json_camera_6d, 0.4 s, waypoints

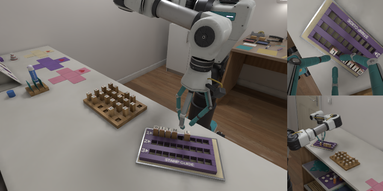R 142 92 558, -6 83 56, -100 -8 2, 27, tips 0 -20 200, 18 10 200, -17 10 200. Base. Camera 477, 0 -83 -56
{"arm": {"position": [0.142, 0.092, 0.558], "rotation": [-0.060, 0.554, -0.830, -0.996, -0.082, 0.017], "gripper": 0.027, "thumb": [0.000, -0.020, 0.200], "index": [0.018, 0.010, 0.200], "middle": [-0.017, 0.010, 0.200]}, "base": [0.000, 0.000, 0.000]}

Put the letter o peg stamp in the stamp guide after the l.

{"arm": {"position": [0.101, 0.064, 0.593], "rotation": [0.406, 0.532, -0.743, -0.912, 0.191, -0.362], "gripper": 0.027, "thumb": [0.000, -0.019, 0.200], "index": [0.018, 0.010, 0.199], "middle": [-0.017, 0.010, 0.200]}, "base": [0.000, 0.000, 0.000]}
